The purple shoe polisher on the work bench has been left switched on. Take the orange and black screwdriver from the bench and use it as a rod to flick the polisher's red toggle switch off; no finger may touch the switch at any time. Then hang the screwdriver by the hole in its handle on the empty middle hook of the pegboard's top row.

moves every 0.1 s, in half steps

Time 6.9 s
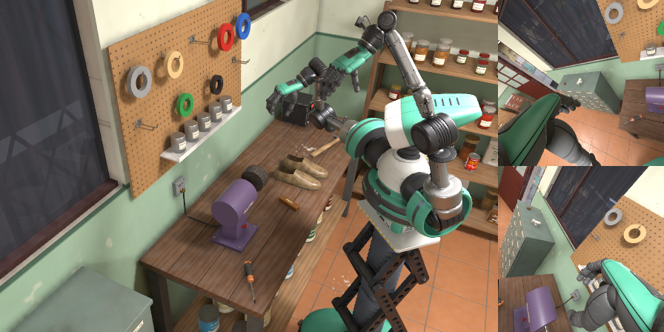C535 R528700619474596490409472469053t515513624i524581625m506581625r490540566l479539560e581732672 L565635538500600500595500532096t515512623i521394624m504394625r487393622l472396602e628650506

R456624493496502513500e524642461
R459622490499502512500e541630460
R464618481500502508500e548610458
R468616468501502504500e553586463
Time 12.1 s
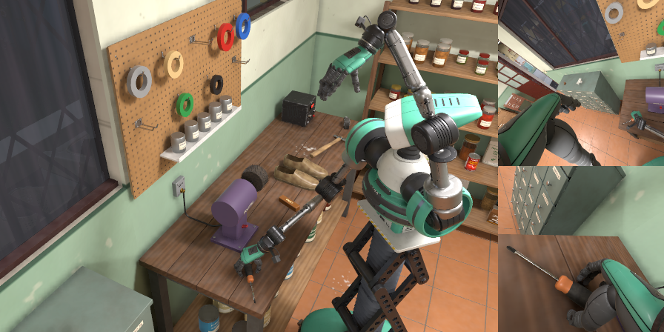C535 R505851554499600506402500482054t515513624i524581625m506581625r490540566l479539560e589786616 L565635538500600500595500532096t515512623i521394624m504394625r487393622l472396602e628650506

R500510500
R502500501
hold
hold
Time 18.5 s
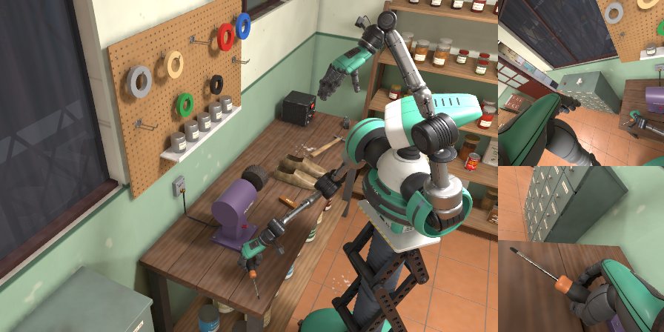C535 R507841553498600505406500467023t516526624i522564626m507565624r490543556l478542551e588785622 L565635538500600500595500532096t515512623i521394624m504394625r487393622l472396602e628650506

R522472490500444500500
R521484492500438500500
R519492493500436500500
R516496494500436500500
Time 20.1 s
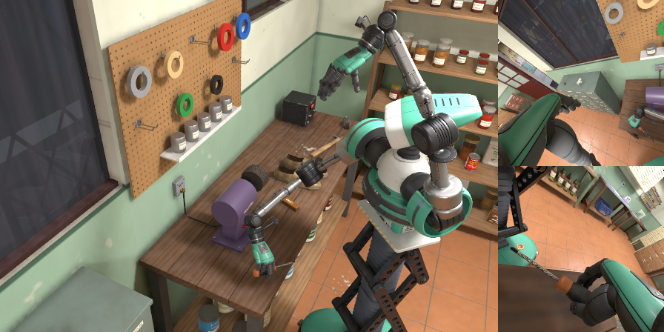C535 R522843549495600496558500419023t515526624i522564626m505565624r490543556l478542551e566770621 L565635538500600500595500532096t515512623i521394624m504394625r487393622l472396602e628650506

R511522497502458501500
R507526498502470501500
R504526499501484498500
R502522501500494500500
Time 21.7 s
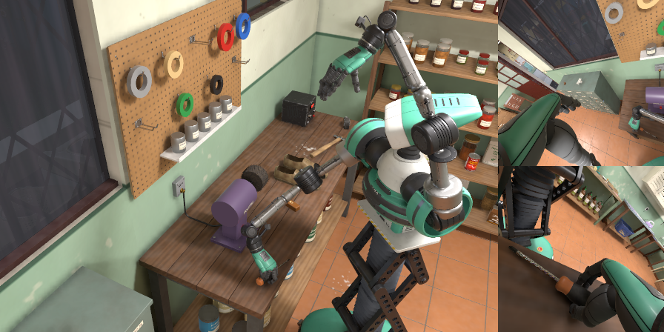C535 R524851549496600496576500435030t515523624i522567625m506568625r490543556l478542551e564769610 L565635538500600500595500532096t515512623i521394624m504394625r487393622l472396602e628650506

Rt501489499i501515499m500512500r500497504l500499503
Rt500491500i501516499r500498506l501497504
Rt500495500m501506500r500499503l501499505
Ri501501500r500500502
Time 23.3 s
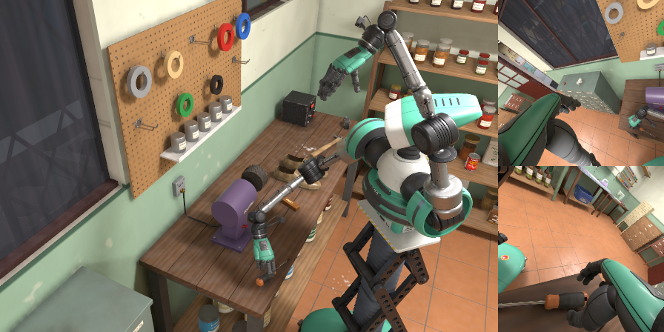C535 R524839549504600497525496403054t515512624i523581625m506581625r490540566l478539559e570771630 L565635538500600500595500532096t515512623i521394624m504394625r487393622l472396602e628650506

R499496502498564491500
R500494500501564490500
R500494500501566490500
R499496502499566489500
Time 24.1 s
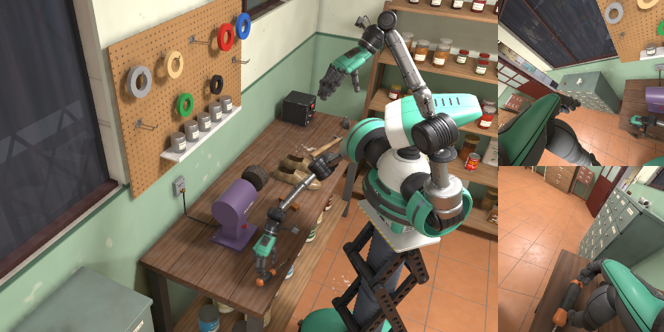C535 R524837549511599489435498424054t515512624i523581625m506581625r490540566l478539559e584776641 L565635538500600500595500532096t515512623i521394624m504394625r487393622l472396602e628650506

R503504503493564496500
R503506505492566498500
R503506503492566500500
R505508504492566500500
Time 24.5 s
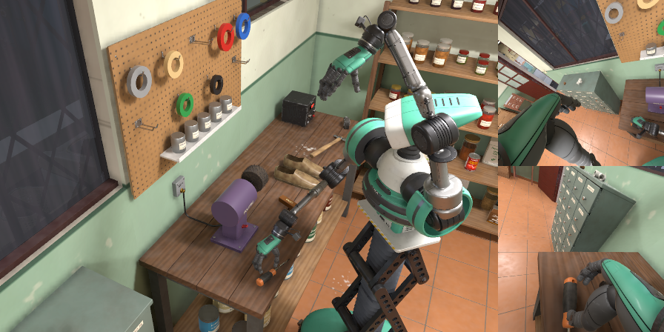C535 R524838550505597478407496463054t515512624i523581625m506581625r490540566l478539559e597784636 L565635538500600500595500532096t515512623i521394624m504394625r487393622l472396602e628650506

R505508504490564499500
R505510504490564499500
R506508502492566498500
R506508502492566498500e537516440
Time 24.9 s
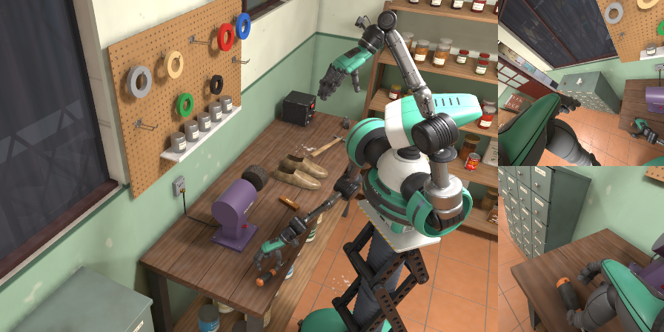C535 R524839550494596471401496510054t515512624i523581625m506581625r490540566l478539559e612791623 L565635538500600500595500532096t515512623i521394624m504394625r487393622l472396602e628650506

R504508499492566500500e503506463
R504508499492562500500e485502475
R502506499492554500500e478500477
R502504499492544498500e477500481
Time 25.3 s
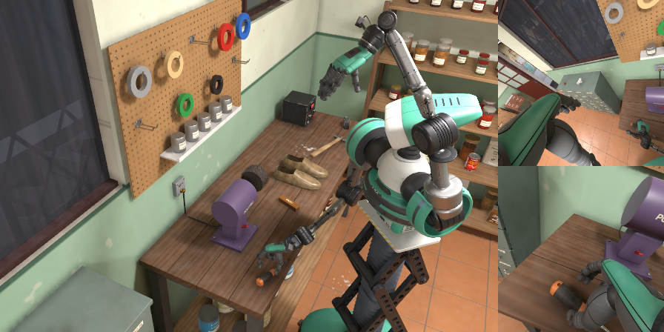C535 R525840550481594471414499552054t515512624i523581625m506581625r490540566l478539559e611791617 L565635538500600500595500532096t515512623i521394624m504394625r487393622l472396602e628650506

R502502499496530499500e481500486
R502502499498518499500
hold
hold
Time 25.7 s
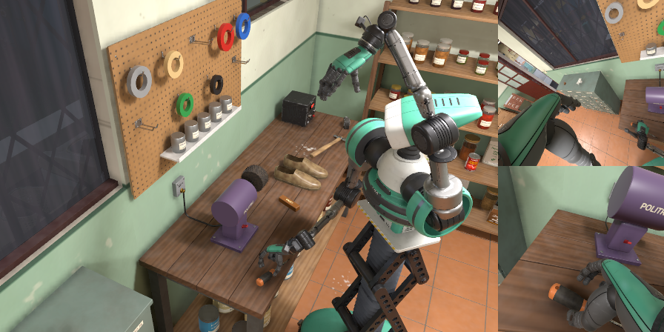C535 R525841550477593472424500565054t515512624i523581625m506581625r490540566l478539559e609792614 L565635538500600500595500532096t515512623i521394624m504394625r487393622l472396602e628650506

hold
hold
hold
R500500500500502500500e493500504
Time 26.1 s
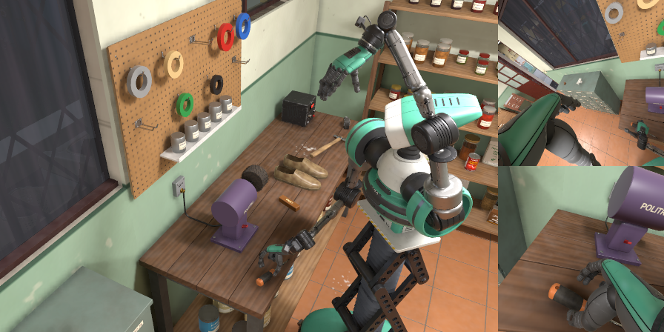C535 R525841550477593472424500564054t515512624i523581625m506581625r490540566l478539559e609792614 L565635538500600500595500532096t515512623i521394624m504394625r487393622l472396602e628650506

R498506499500504500500e491500502
R498510499500504500500e492500498
R498510499500504500500e493498496
R498510499500504500500e490498497
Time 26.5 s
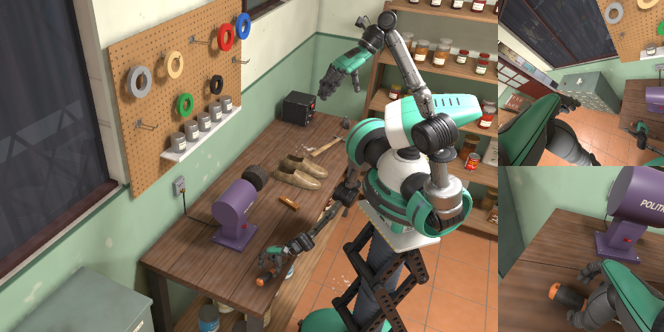C535 R525843550476593473425500567054t515512624i523581625m506581625r490540566l478539559e607791614 L565635538500600500595500532096t515512623i521394624m504394625r487393622l472396602e628650506

R498510499e489498501
R500512500e488498505
R500512500e488498507
R500510500e486498506
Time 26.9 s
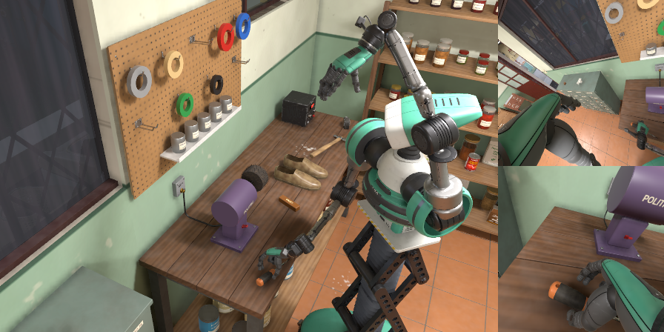C535 R524845550476593473426500567054t515512624i523581625m506581625r490540566l478539559e605791615 L565635538500600500595500532096t515512623i521394624m504394625r487393622l472396602e628650506

R500510500e486498506
R500512500e488496507
R500512500e491496503
R500510500
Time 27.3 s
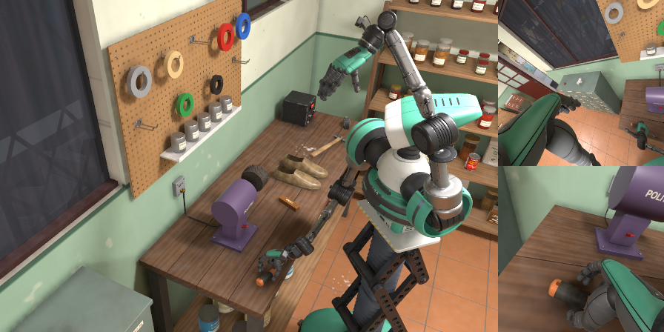C535 R524848550476593473426500567054t515512624i523581625m506581625r490540566l478539559e602790616 L565635538500600500595500532096t515512623i521394624m504394625r487393622l472396602e628650506

R500510500
R501512498
R501512498
R500510500
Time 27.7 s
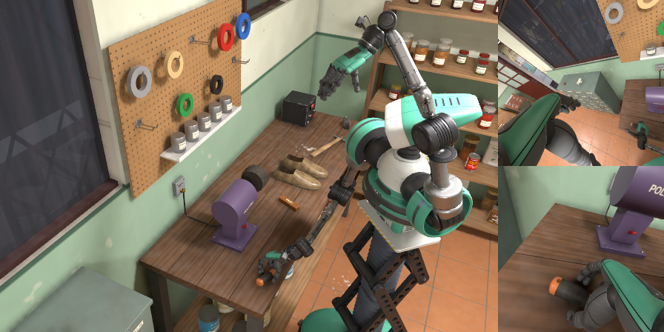C535 R524850550476593473426500567054t515512624i523581625m506581625r490540566l478539559e602790615 L565635538500600500595500532096t515512623i521394624m504394625r487393622l472396602e628650506

R499510502
R500500500
hold
Rm499501501
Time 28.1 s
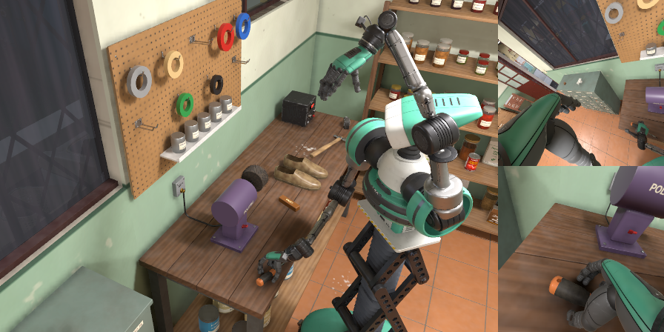C535 R524850550476593473426500567054t515512624i523581625m507581625r490540566l478539559e602790615 L565635538500600500595500532096t515512623i521394624m504394625r487393622l472396602e628650506

hold
hold
hold
R502500501
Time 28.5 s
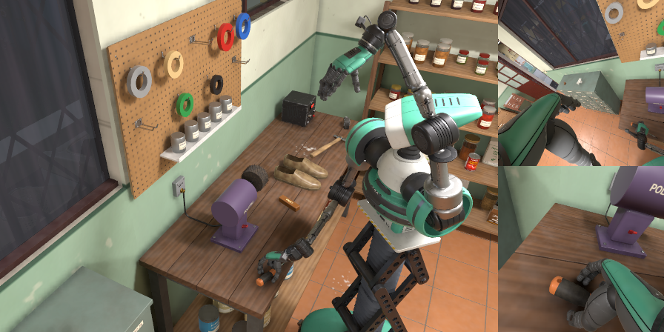C535 R524850550476593473426500567054t515512624i523581625m506581625r490540566l478539559e602790615 L565635538500600500595500532096t515512623i521394624m504394625r487393622l472396602e628650506

Rt500503500i500497500m500498500
Rt500505500i500495500m500495500
Rt500505500
R500500500t500504500i500495500m500495500
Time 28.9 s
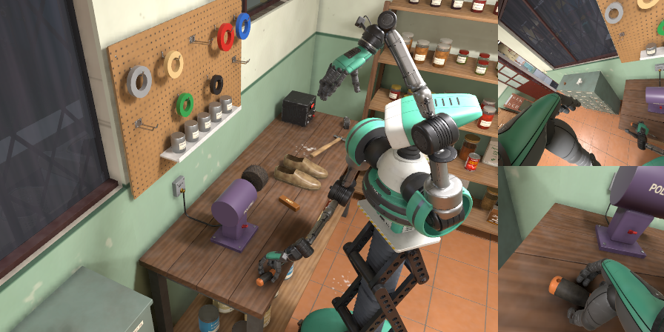C535 R524850550476593473426500567046t515516624i523577626m506578625r490540566l478539559e603790615 L565635538500600500595500532096t515512623i521394624m504394625r487393622l472396602e628650506

Rt500504500i500495500m500495500
Ri500495500m500495500
Rt500504500i501495500m500495500
Rt500504500i501495500m500495500
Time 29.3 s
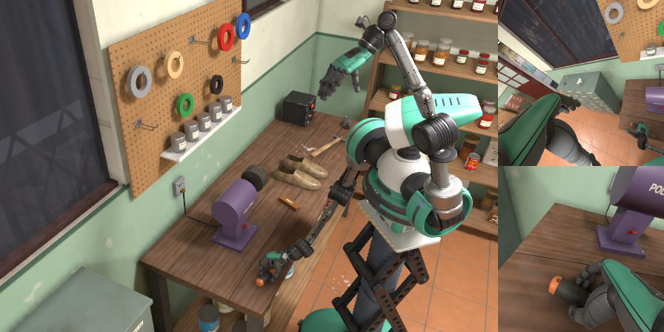C535 R524850550476593473426500567037t515520624i523571626m506572625r490540566l478539559e603790615 L565635538500600500595500532096t515512623i521394624m504394625r487393622l472396602e628650506

Ri500495500m500495500
Rt500504500i500494500m500495500
Rt500501500i500499500m500495500
Rt500499500m500495500
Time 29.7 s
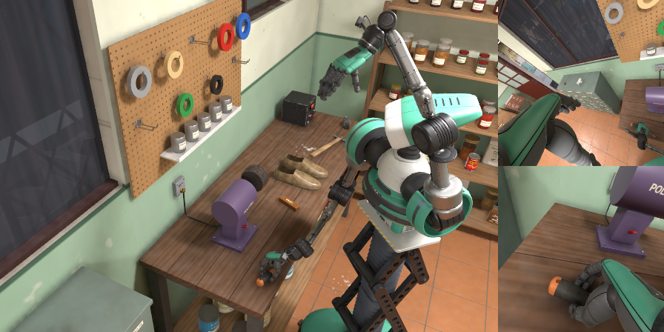C535 R524850550476593473426500567029t515522625i524567626m506566625r490540566l478539559e603790615 L565635538500600500595500532096t515512623i521394624m504394625r487393622l472396602e628650506

Rm500495500
Rt500502500i499497500m500499500
Rt501520495i499490497m500494497r500500498l501500499
R500500500t503536487i498482494m499487493r500500497l501500497
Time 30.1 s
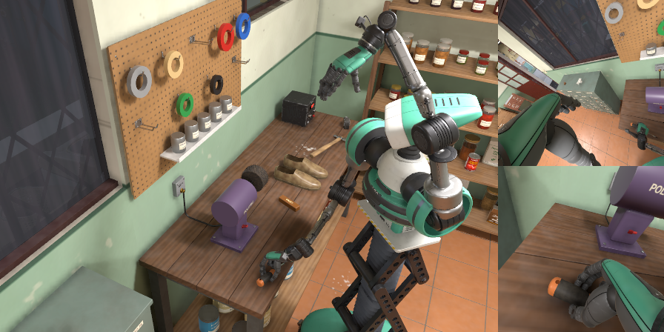C535 R524850550476593473426500567027t515523624i524566626m506564625r490540566l478539559e603790615 L565635538500600500595500532096t515512623i521394624m504394625r487393622l472396602e628650506

Rt505544480i497478491m499481490
Rt504536486i497482494m499484493r500500497
Rt504530489i497485495m499487494r500500497l501500498
Rl501501498
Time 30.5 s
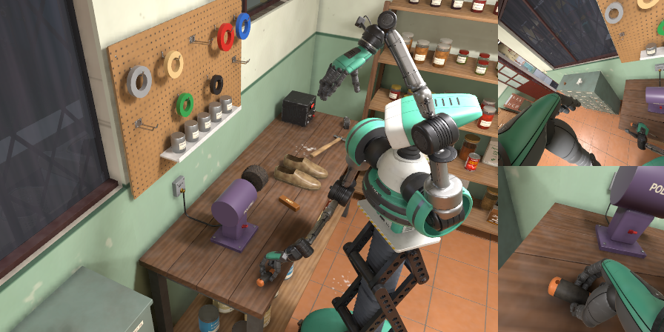C535 R524850550476593473426500567024t515525624i524565625m506564625r490540562l479539556e603790615 L565635538500600500595500532096t515512623i521394624m504394625r487393622l472396602e628650506

Rr500500497l500501498
hold
Rr500501497l500500498
hold
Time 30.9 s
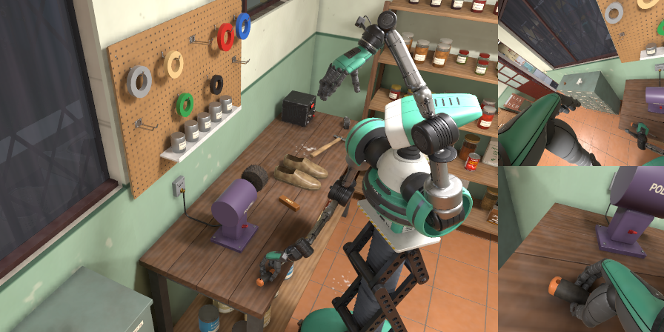C535 R524850550476593473426500567025t515525624i523565625m506564625r490540559l479540554e603790615 L565635538500600500595500532096t515512623i521394624m504394625r487393622l472396602e628650506

Rr500501498l500501498
R500496500
R500484500
R501472498r500501499l500501499
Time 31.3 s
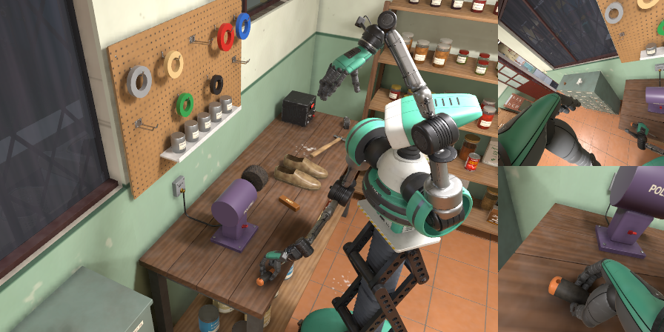C535 R524849550476593473426500567025t515525624i523565625m506564625r490541557l478541552e603790616 L565635538500600500595500532096t515512623i521394624m504394625r487393622l472396602e628650506

R504460493497494497500
R509456484496484493500t504532488i498483494m500486494
R513462470493472488500t504536485i498481493m500484492r499501499
R516474459490462485500t505540482i498479492m499482491
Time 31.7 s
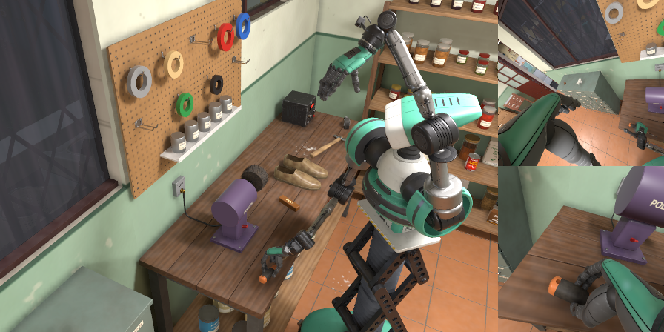C535 R527841546484593468419506559024t515525624i523565625m507564625r490542556l478542551e602790618 L565635538500600500595500532096t515512623i521394624m504394625r487393622l472396602e628650506

R519486449486452483500t505542481i497478492m498481491
R520494446483446487500e475488528
R518492447478444496500t506541481e473486536
R510482451474446505500
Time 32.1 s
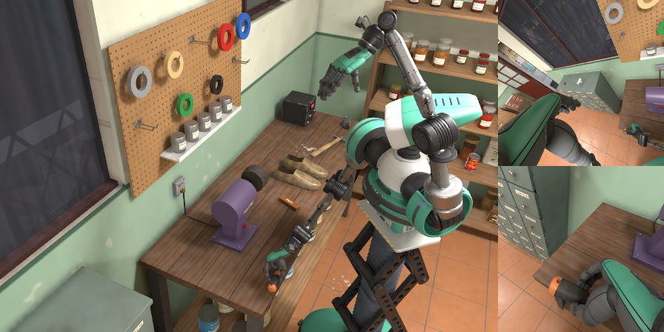C535 R532839535506589456405518523024t514525624i522566625m504563625r490543556l478542551e598788624 L565635538500600500595500532096t515512623i521394624m504394625r487393622l472396602e628650506

R502474459473450515500
R490464472472456525500
R476458491475466536500
R465456513478476546500
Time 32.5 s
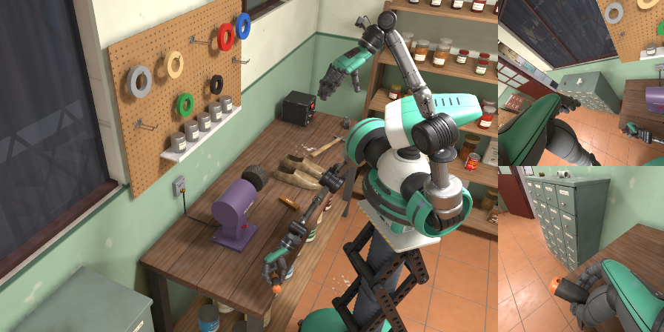C535 R530832528508581442401503490024t515526624i522566625m504563625r490543556l478542551e594785632 L565635538500600500595500532096t515512623i521394624m504394625r487393622l472396602e628650506

R456460537482490553500
R451464559490504555500
R453474580499516552500
R455486595507524546500
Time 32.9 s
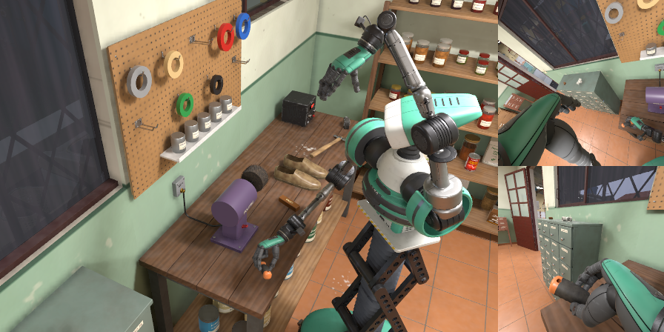C535 R518824539479574436407465490024t515526624i522566625m504563625r490543556l478542551e605786637 L565635538500600500595500532096t515512623i521394624m504394625r487393622l472396602e628650506

R462500608516532538500
R471508612520536531500t504541481i498477491
R479514604520534523500
R486516588518528516500
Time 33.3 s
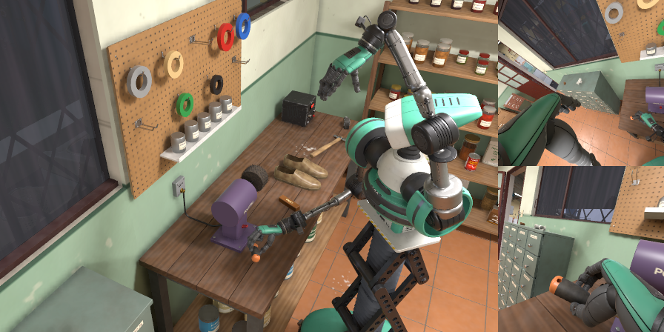C535 R510824561449572453417444504024t515525624i521566625m504563625r490543556l478542551e626790626 L565635538500600500595500532096t515512623i521394624m504394625r487393622l472396602e628650506

R492514562514522510500
R497510539508516507500
R499504518
R498502506
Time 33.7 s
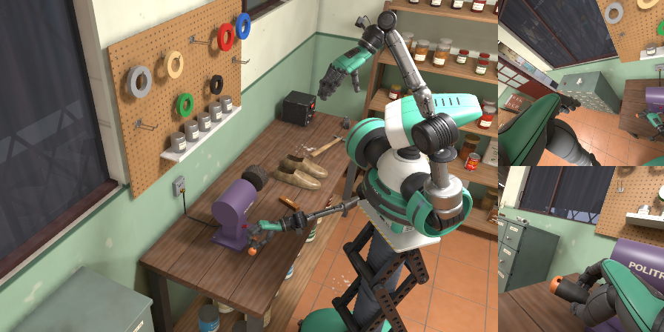C535 R508826571440571464422439509024t515525624i521566625m504563625r490543556l478542551e634790615 L565635538500600500595500532096t515512623i521394624m504394625r487393622l472396602e628650506

hold
Rt503541481
hold
hold
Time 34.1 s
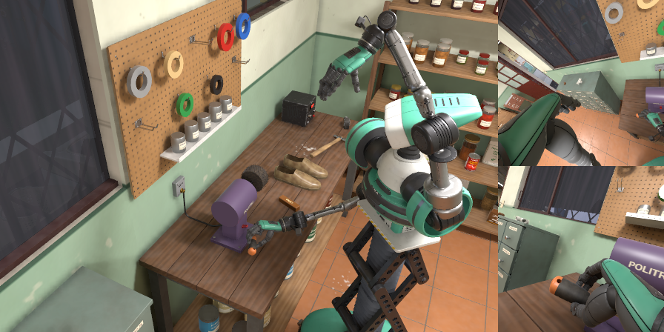C535 R508826571440571464422439509024t514525624i521566625m504563625r490543556l478542551e634790615 L565635538500600500595500532096t515512623i521394624m504394625r487393622l472396602e628650506

hold
hold
hold
hold
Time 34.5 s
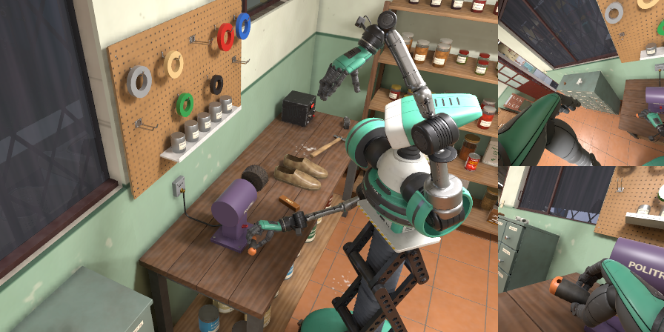C535 R508826571440571464422439509024t514525624i521566625m504563625r490543556l478542551e634790615 L565635538500600500595500532096t515512623i521394624m504394625r487393622l472396602e628650506

hold
hold
hold
hold
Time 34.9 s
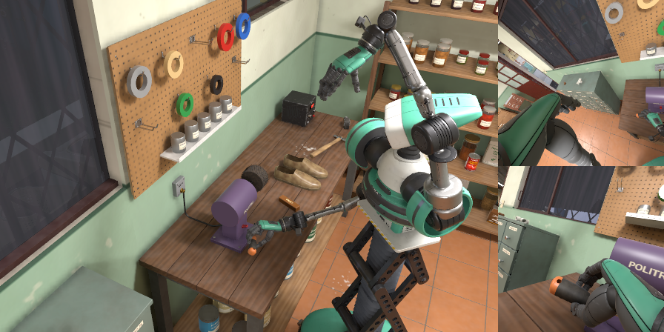C535 R508826571440571464422439509024t514525624i521566625m504563625r490543556l478542551e634790615 L565635538500600500595500532096t515512623i521394624m504394625r487393622l472396602e628650506

hold
hold
hold
Rt503541481
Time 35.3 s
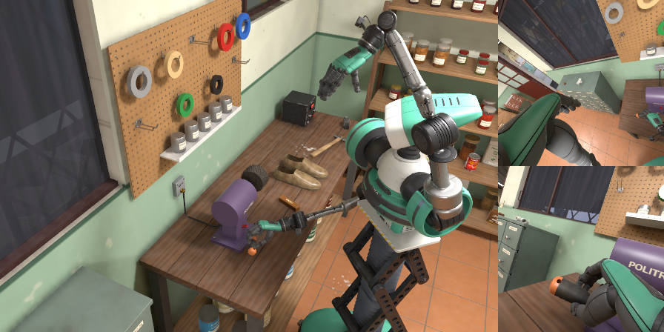C535 R508826571440571464422439509024t514525624i521566625m504563625r490543556l478542551e634790615 L565635538500600500595500532096t515512623i521394624m504394625r487393622l472396602e628650506

hold
hold
hold
hold
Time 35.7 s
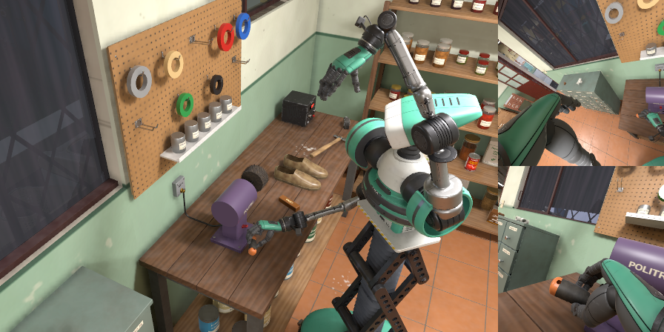C535 R508826571440571464422439509024t513526624i521565625m504563625r490543556l478542551e634790615 L565635538500600500595500532096t515512623i521394624m504394625r487393622l472396602e628650506

hold
hold
hold
hold
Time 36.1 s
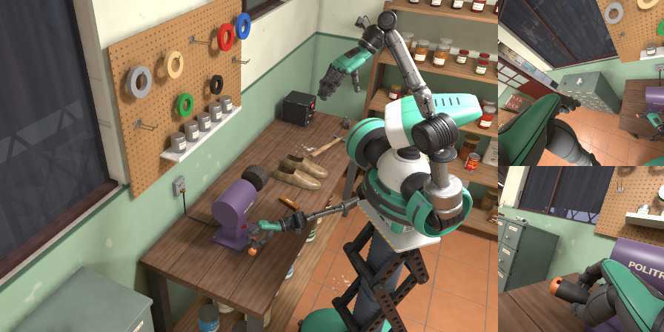C535 R508826571440571464422439509024t513526624i521565625m504563625r490543556l478542551e634790615 L565635538500600500595500532096t515512623i521394624m504394625r487393622l472396602e628650506

R495498503502498501500
R485498508503494503500
R473496513505490506500
R468496516507486506500
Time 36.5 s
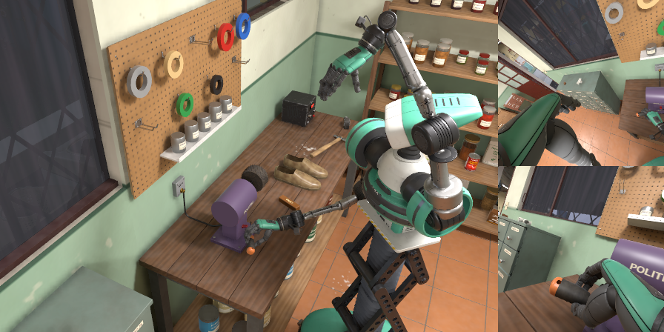C535 R505826572440571463423437505024t513526624i521565625m504563625r490543556l478542551e630790619 L565635538500600500595500532096t515512623i521394624m504394625r487393622l472396602e628650506

R473498515507488504500
R480498511503492503500
R490500505498494501500
R498500501494496498500
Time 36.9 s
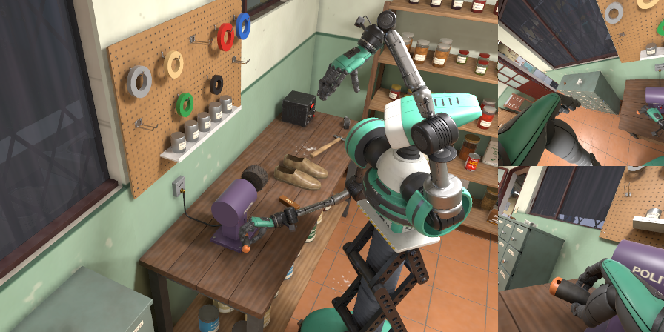C535 R501826575441570460424435498024t513526624i521565625m504563625r490543556l478542551e623790626 L565635538500600500595500532096t515512623i521394624m504394625r487393622l472396602e628650506

R499504502487494496500
R499508504478490496500
R498510506472488496500
R498512506471488493500
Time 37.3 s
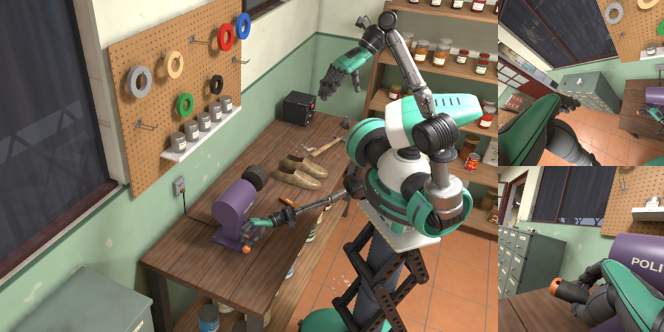C535 R501827575446565447422437503024t513525624i521565625m504563624r490543556l478542551e621789628 L565635538500600500595500532096t515512623i521394624m504394625r487393622l472396602e628650506

R496512505471488493500e479498508
R496512505473488494500e479500502
R501516504476488495500
R501518502482492497500
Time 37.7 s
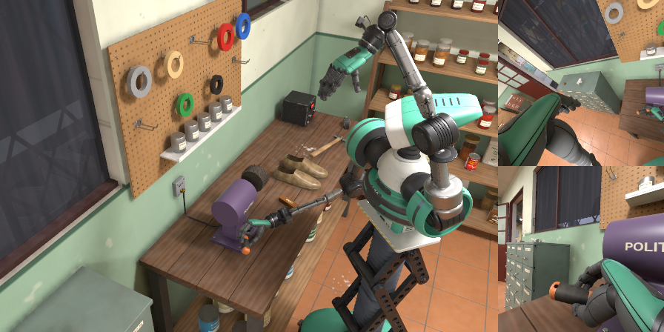C535 R501829575453556431419442508024t511526624i521565625m504564624r490543556l478542551e617789630 L565635538500600500595500532096t515512623i521394624m504394625r487393622l472396602e628650506

R504522501488496497500
R504522499494498498500
R506526500496498499500
R504524499t509541482
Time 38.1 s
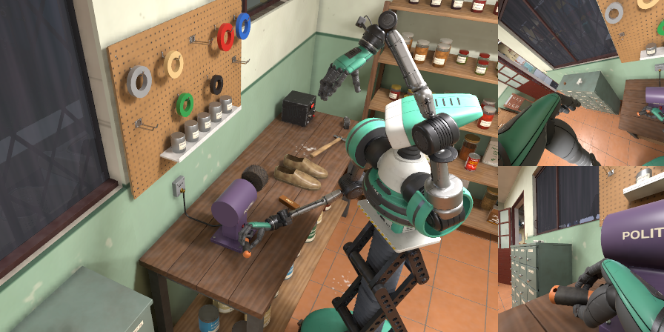C535 R502833575455553428419442508024t509525624i521564625m504563624r490543556l478542551e616790628 L566635538500600500595500532096t515512623i521394624m504394625r487393622l472396602e628650506

R505522497
R503516497t510542481i499480492
R508508494
R513498491t511543481
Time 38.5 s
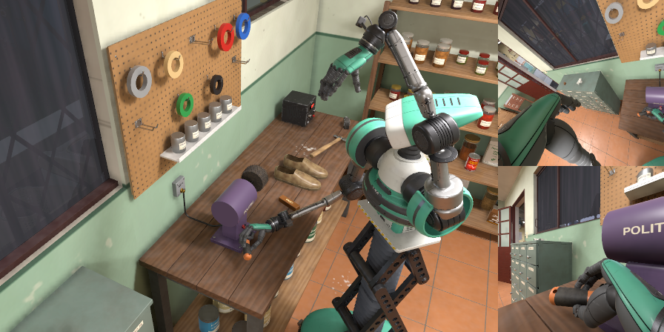C535 R503835574455555429419442507023t509524624i522562625m503563624r490543556l478542551e616790627 L566635538500600500595500532096t515512623i521394624m504394625r487393622l472396602e628650506

R523486486
R528474483
R527474485
R520480489
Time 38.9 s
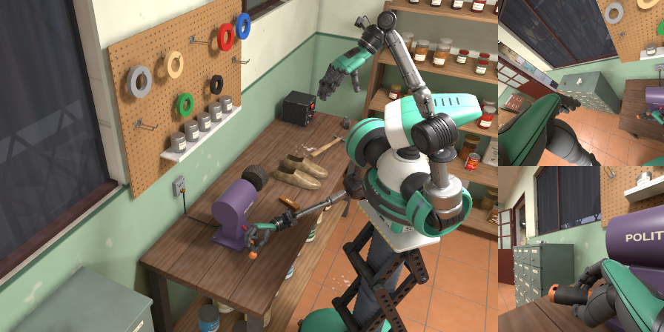C535 R508831572456553428418443509024t511525624i522563625m504563625r490543556l478542551e622789628 L565635538500600500595500532096t515512623i521394624m504394625r487393622l472396602e628650506

Rt510543481
R502496499
hold
hold
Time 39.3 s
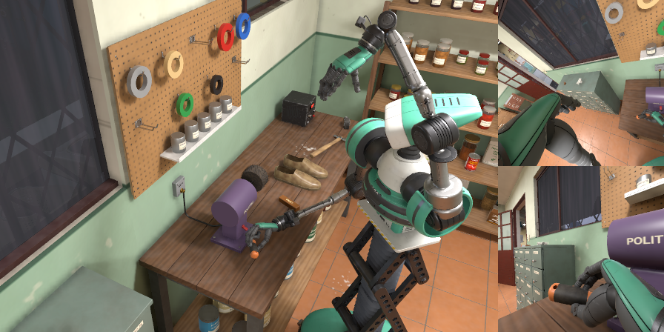C535 R509830571456552427418443509024t513525624i522564625m504563625r490543556l478542551e623789629 L565635538500600500595500532096t515512623i521394624m504394625r487393622l472396602e628650506

hold
hold
hold
hold
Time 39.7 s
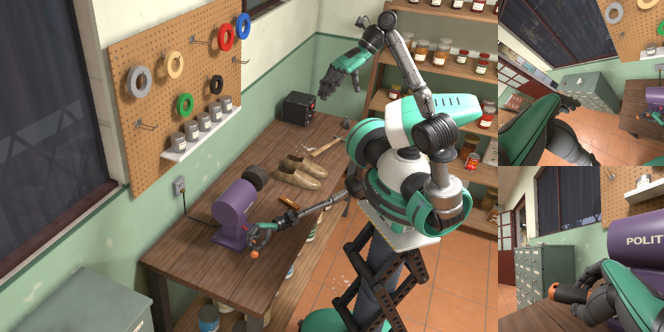C535 R509830571456552427418443509024t513525624i522564625m504563625r490543556l478542551e623789629 L565635538500600500595500532096t515512623i521394624m504394625r487393622l472396602e628650506

R506494495
R515484492
R527466487
R534446485
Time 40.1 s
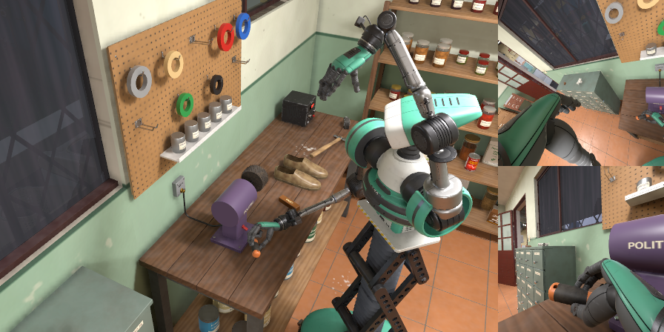C535 R512826570456552427418443509024t513525624i522564625m504563625r490543556l478542551e626789630 L565635538500600500595500532096t515512623i521394624m504394625r487393622l472396602e628650506

R536422486
R534404491499502502500
R522392509498504501500
R507386527496506501500
